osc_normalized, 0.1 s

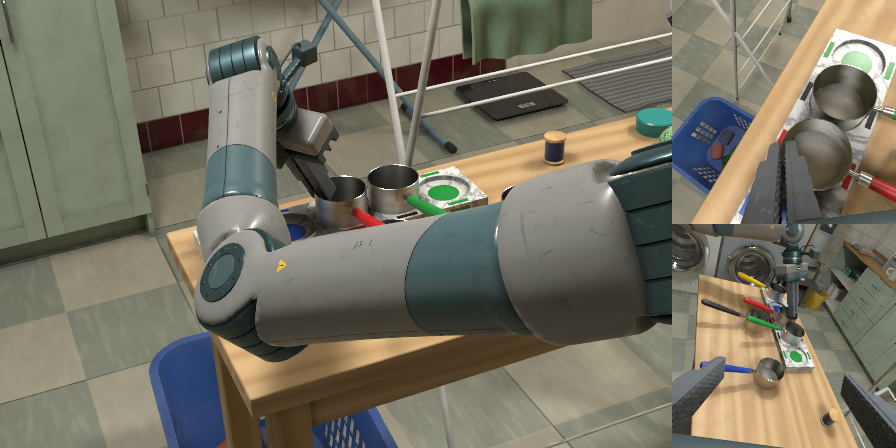R 548 -143 251, 45 74 -51, 89 -35 28, 128. L 790 244 50, 30 -43 -85, -82 -57 0, 5. Camera -361 642 737, 80 -29 -52, -37 -93 -6

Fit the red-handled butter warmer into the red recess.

[0.000, 0.000, 0.000, 0.000, 0.000, 0.000, -1.00, 0.000, 0.000, 0.000, 0.000, 0.000, 0.000, 1.00]
